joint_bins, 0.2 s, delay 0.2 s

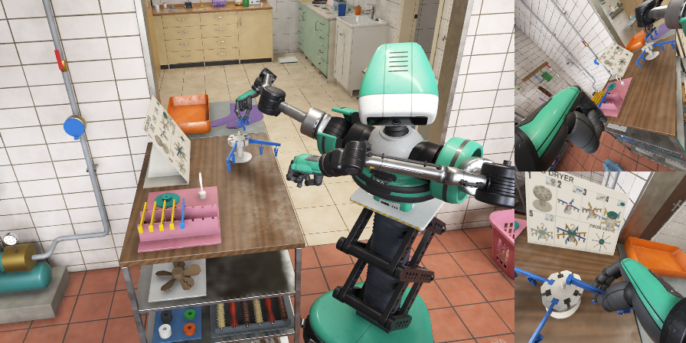R joints 153 72 49 63 -66 -97 -71, -23 -791 170, 29 16 -95, 49 -87 1, 2, tips 15 39 124, 24 55 125, 6 56 124, -10 43 56, -22 42 51. L joints -50 145 82 97 147 -46 -39, 452 -80 305, 0 -36 -93, -2 93 -36, 0, tips 21 -44 80, 17 -48 124, 6 -44 74, -10 -40 66, -22 -39 60. Torso joints 190. Base. Camera 1230 525 907, -62 -61 -49, -69 72 -4

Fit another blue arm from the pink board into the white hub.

128 133 132 124 128 133 125 0 128 128 128 128 128 128 128 128 128 128 128 128 128 128 128 128 128 128 128 128 128 128 0 128 128 128 128 128 128 128 128 128 128 128 128 128 128 128 128 128 128 128
